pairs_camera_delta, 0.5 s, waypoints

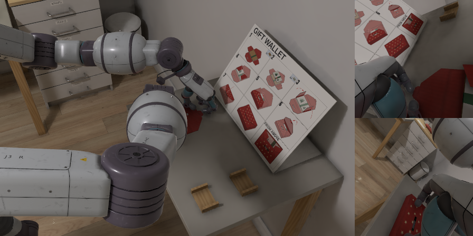R -70 8 1300, 23 58 79, -42 -67 61, 43, tips 21 15 150, 22 102 151, 9 54 93. L 78 -29 1390, 0 64 77, -94 -26 21, 8, tips 24 -39 133, 26 -79 136, 9 -54 93. Camera 1820, 0 -68 -73

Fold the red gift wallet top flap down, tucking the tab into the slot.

R: position x=+0 y=+4 z=+2 rotation rx=-0.4 ry=+0.1 rz=-0.1 grip=-5 thumb thumb_x=-2 thumb_y=+4 thumb_z=-2 index index_x=+1 index_y=-2 index_z=+0 middle middle_x=+0 middle_y=+0 middle_z=+0 | L: position x=-5 y=+2 z=-3 rotation rx=-5.0 ry=+9.6 rz=-9.0 grip=-1 thumb thumb_x=+0 thumb_y=+1 thumb_z=+0 index index_x=+0 index_y=+2 index_z=+0 middle middle_x=+0 middle_y=+0 middle_z=+0
